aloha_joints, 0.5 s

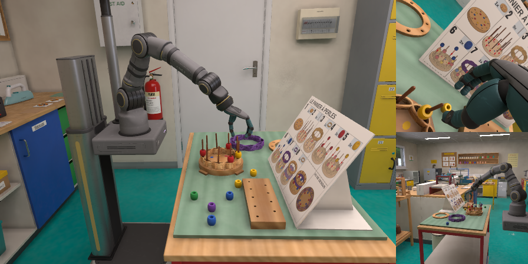R joints 41 25 11 97 22 25 -40, 526 -224 155, 0 0 -100, 99 -15 0, 36, tips 13 15 105, 20 64 106, 6 64 106. Torso joints 531. Base. Camera 438 -1157 495, -7 94 -33, 100 6 -3
[0.714, 0.432, 0.198, 1.698, 0.382, 0.443, -0.703, 0.45, 0.013, 0.015, 0.105, 0.020, 0.064, 0.106, 0.006, 0.064, 0.106, 0.531, 0.000, 0.000, 0.000]

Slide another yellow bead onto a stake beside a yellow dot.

[0.253, 0.461, -0.259, 1.662, 0.100, 0.391, 0.052, 0.45, 0.013, 0.015, 0.105, 0.020, 0.064, 0.106, 0.006, 0.064, 0.106, 0.531, 0.000, 0.000, 0.000]
